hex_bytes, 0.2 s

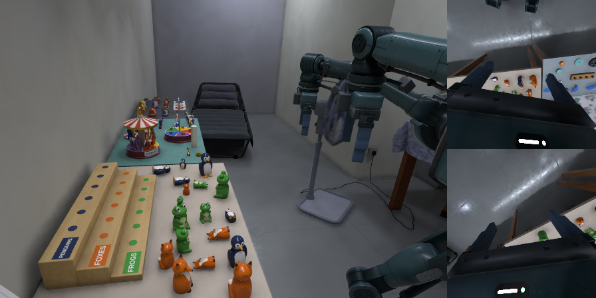R 285 286 923, 0 100 0, -20 0 -98, 110. L 286 216 566, 0 100 0, -20 0 -98, 110. Base. Camera 558, 1 38 93, 100 -3 0

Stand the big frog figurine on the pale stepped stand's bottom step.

8008008008008008000008008008008008008000008197E8806
